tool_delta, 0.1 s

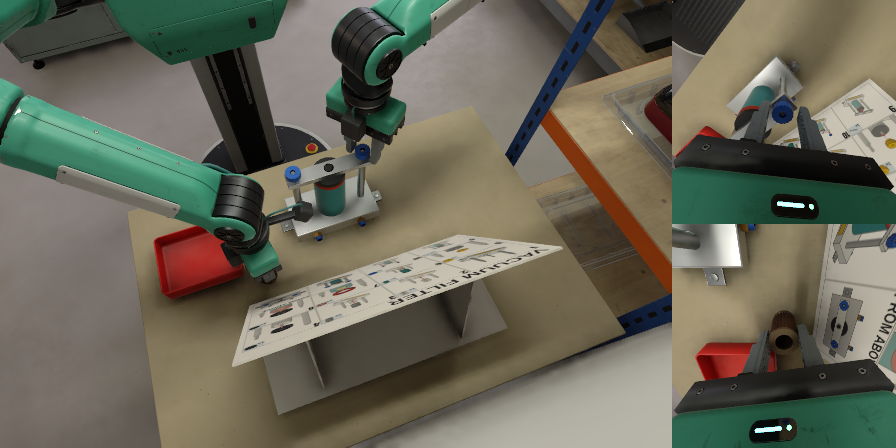R -150 691 271, 0 100 0, 50 0 -87, 35. L 30 569 429, 0 100 0, 85 0 -53, 36. Base. Camera 745, -3 89 45, 100 3 0

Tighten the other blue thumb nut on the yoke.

R500500500500500500490 L500500500499500440500 B500500500
